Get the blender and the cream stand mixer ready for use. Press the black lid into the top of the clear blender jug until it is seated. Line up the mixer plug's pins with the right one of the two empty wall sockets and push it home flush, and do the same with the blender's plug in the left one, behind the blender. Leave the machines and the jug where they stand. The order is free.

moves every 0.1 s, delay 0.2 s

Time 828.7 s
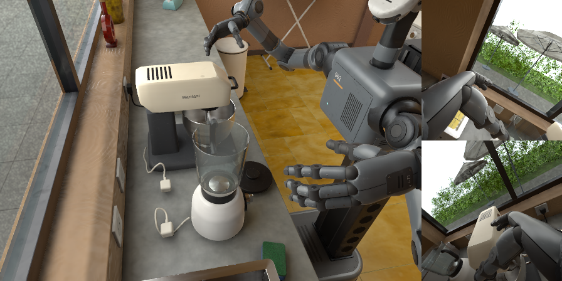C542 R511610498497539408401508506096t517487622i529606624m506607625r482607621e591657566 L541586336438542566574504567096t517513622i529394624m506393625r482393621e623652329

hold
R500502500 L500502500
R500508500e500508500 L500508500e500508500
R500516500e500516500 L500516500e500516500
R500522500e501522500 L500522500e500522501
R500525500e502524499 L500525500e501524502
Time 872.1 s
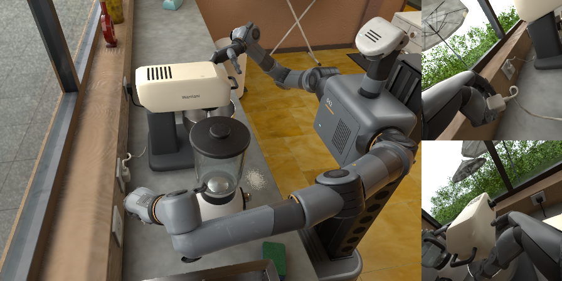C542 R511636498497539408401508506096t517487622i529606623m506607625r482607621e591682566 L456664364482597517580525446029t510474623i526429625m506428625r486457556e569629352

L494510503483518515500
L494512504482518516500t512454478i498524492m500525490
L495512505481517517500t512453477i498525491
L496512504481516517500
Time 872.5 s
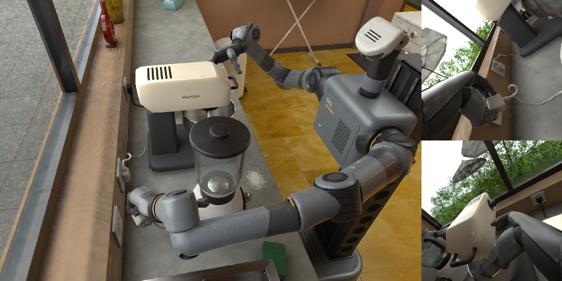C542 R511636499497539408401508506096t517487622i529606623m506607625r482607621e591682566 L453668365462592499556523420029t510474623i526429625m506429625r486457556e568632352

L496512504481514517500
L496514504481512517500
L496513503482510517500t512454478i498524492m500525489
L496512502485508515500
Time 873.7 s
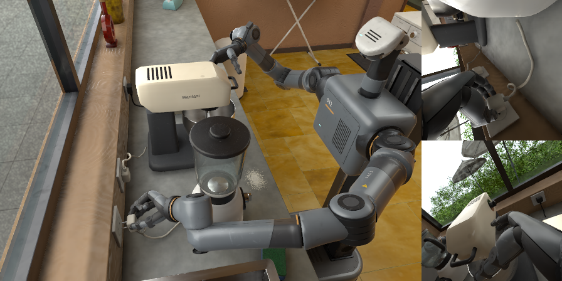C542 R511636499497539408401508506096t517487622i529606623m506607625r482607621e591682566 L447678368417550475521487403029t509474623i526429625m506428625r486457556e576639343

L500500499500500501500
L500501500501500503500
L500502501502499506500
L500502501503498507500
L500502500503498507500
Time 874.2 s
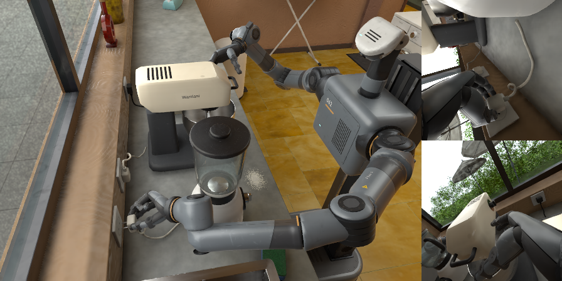C542 R511636499497539408401508506096t517487622i529606623m506607625r482607621e591682566 L447678368416549475522488403029t509474623i526429625m506428625r486457556e576641342

L500502500503498507500
L500503500503498506500
L500503500503498506500
L500502500502499506500
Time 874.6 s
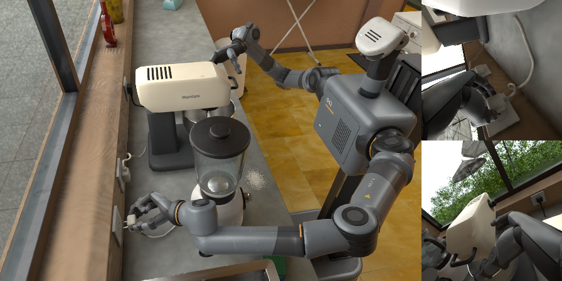C542 R511636499497539408401508506096t517487622i529606623m506607625r482607621e591682566 L447679368412541475526495403029t509474623i526429625m506428625r486457556e579647340

L498501499501500504500
L495500499
L494499499500501500500
L494499499
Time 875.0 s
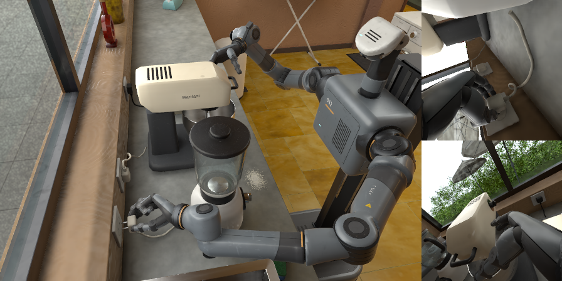C542 R511636498497539408401508506096t517487622i529606623m506607625r482607621e591682566 L447680368410536474527500404029t509474623i526429625m506428625r486457556e581654339

L494499498500501500500
L493500498500502499500
L494501498500502499500
L494501499500502499500
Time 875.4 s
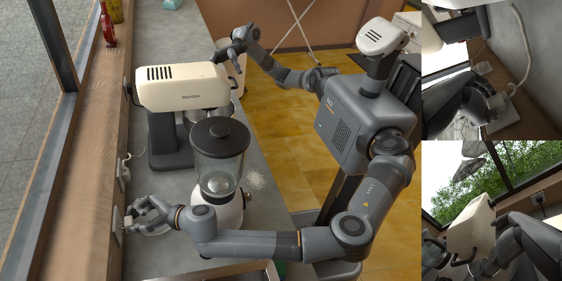C542 R511636499497539408401508506096t517487622i529606623m506607625r482607621e591682566 L445679367410536476526500403029t509474623i526429625m506429625r486457556e579654341

L494501499
L493501498499502500500
L493501498
L492501499
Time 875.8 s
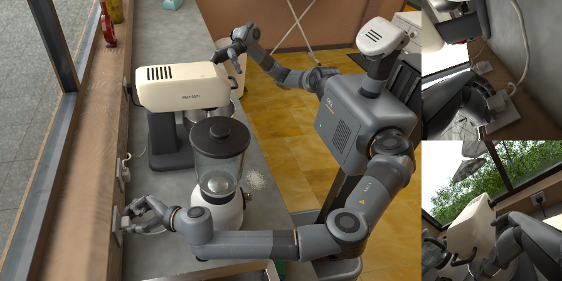C542 R511636499497539408401508506096t517487622i529606623m506607625r482607621e591682566 L443679366410538478524500403029t509474623i526429625m506429625r486457556e577654343

L491501499500500500500
L490501499
L489501498
L488501498t512454478i498524492
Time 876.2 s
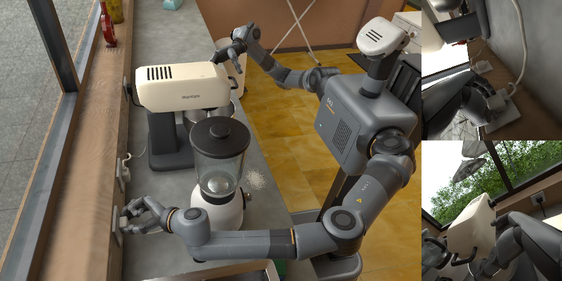C542 R511635499497539408400508506096t517487622i529606623m506607625r482607621e591682566 L441679366410538479522500402029t510475623i526429625m506429625r486457556e575655345

L486501498t513453477i498525491m500525489
L483501498t513452476m500526489
L481501498t513450475i498526491
L479501497t513448471i498528490m500528487
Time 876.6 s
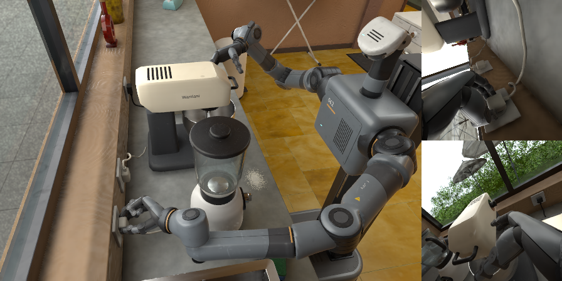C542 R512635499497539408400507506096t517487622i529606623m506607625r482607621e591682566 L441679366410538480521500402029t510475623i526430624m506429625r486457556e573655346

L495505500500500499500t513446469i498529489
L493506500m500528487
hold
L492505500500500500500
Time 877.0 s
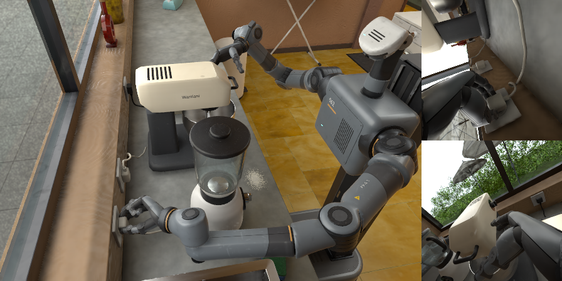C542 R512635499497539408400507506096t517487622i529606623m506607625r482607621e591682566 L441679366410538480521499402029t510475623i526430624m506430624r486457556e573655346

hold
R494502499 L492505500
R495502499 Lt508466488i499516495m500516494
L493505500t501497500i500502500m500502500
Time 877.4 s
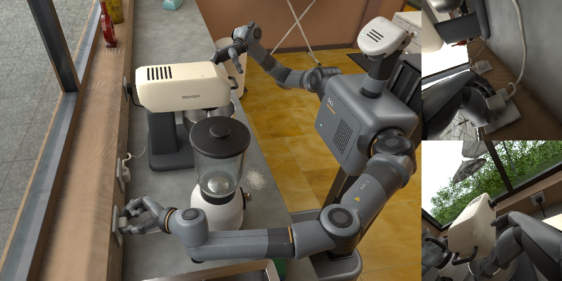C542 R512635499497539408400508506096t517487622i529606623m506607625r482607621e591682566 L440679366410538480521499402029t510476623i526430624m506430624r486457556e573655346

L494505500t500501500i500499500m500499500
L495505500t500501500i500498500m500498500
L497504500t500500499i500497500m500498500
R499500499 L500503499t500500499i500497500m500496501
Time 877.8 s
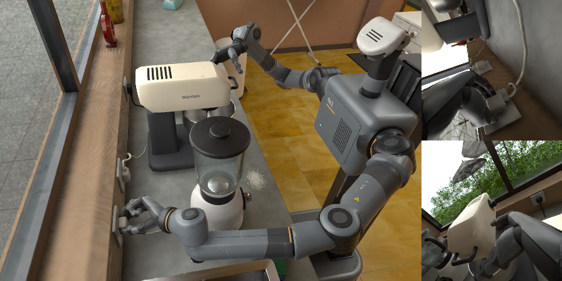C542 R511635499497539408401508506096t517487622i529606623m506607625r482607621e591682566 L440679366410538480521499402032t510479623i526430624m506430624r486457556e573655346

L501503499t503507500i501492501m500489502r500501503
L501502500t506510500i501490500m500485501r500501505
L503501501t506507501i501493500m500485501r500501505
L507501501500499500500t504502501i500499500m500488501r500501505
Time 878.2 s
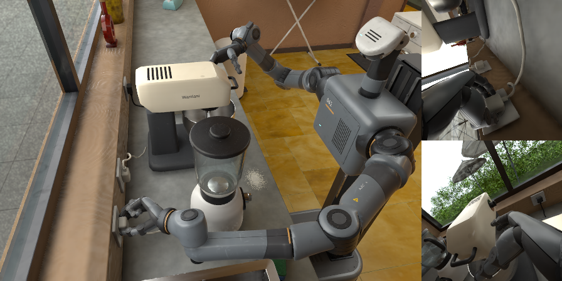C542 R511636498497539408401508506096t517487622i529606623m506607625r482607621e591682566 L440680366410538480521499402039t510481623i526425624m506427624r486457557e574655346

L506498504500498501500m500499500r500501505
L500489510501497502500t501498500m500506500r500501505
L494477514502498500500t501506500i501493500m500500499r500501503
L492464513503500497500t501508500i501491500m500496500
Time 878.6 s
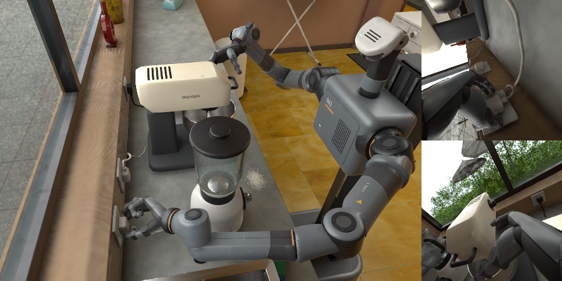C542 R511636498497539408401508506096t517487622i529606623m506607625r482607621e591682566 L442680366410538479523499403055t516488624i527420625m506412625r487459563e576655343

L497455506503502496500t500507500m500495500
L508452495502504495500t500503500
L518451488503506496500
L522452487503505497500
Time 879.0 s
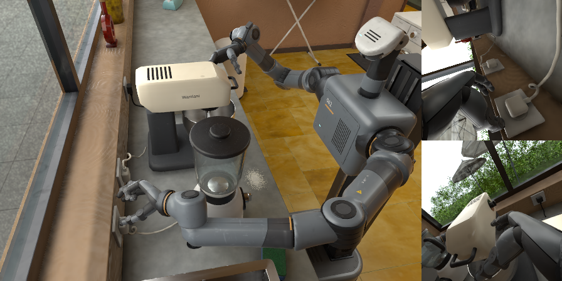C542 R511636499497539408401508506096t517487622i529606623m506607625r482607621e591682566 L440666371411541480523502403066t517495624i527412625m506411625r487460566e573645345

L522455490502504497500
L519458494501503497500
L516462497500503497500
L515466498501503498500
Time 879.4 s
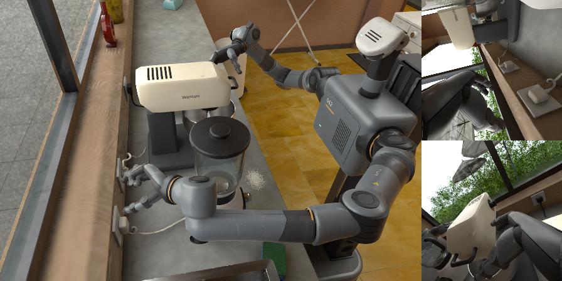C542 R511636498497539408401508506096t517487622i529606623m506607625r482607621e591682566 L449645367412546488516505401068t517496624i527411625m506411625r487460566e579633341

L511475498
L505489499
hold
hold
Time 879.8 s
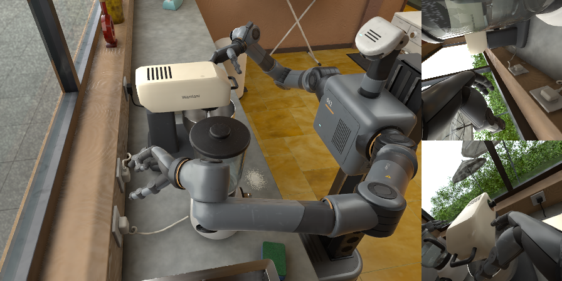C542 R511636499497539408401508506096t517487622i529606623m506607625r482607621e591682566 L455631366413549491513505401068t517496624i527411625m506411625r487460566e582625340

hold
hold
hold
hold
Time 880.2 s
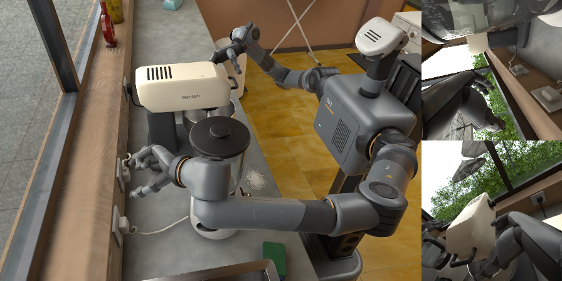C542 R511636499497539408401508506096t517487622i529606623m506607625r482607621e591682566 L455631366413549491513505401068t517496624i527411625m506411625r487460566e583625340

hold
hold
hold
hold
